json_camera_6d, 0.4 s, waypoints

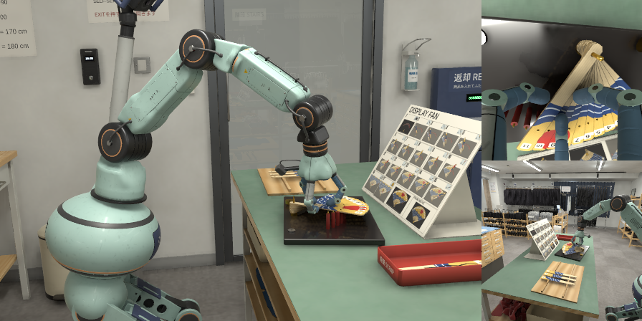R 201 119 1278, 12 92 36, 51 -37 78, 34, tips 0 -25 132, 21 12 132, -22 12 132. Base. Camera 452, -3 -97 -22
{"arm": {"position": [0.201, 0.119, 1.278], "rotation": [-0.854, -0.087, 0.512, 0.505, -0.371, 0.779], "gripper": 0.034, "thumb": [0.000, -0.025, 0.132], "index": [0.021, 0.012, 0.132], "middle": [-0.022, 0.012, 0.132]}, "base": [0.000, 0.000, 0.000]}

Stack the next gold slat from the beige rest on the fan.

{"arm": {"position": [0.199, 0.086, 1.289], "rotation": [-0.868, -0.082, 0.490, 0.483, -0.373, 0.792], "gripper": 0.034, "thumb": [0.000, -0.025, 0.132], "index": [0.022, 0.012, 0.132], "middle": [-0.022, 0.012, 0.132]}, "base": [0.000, 0.000, 0.000]}
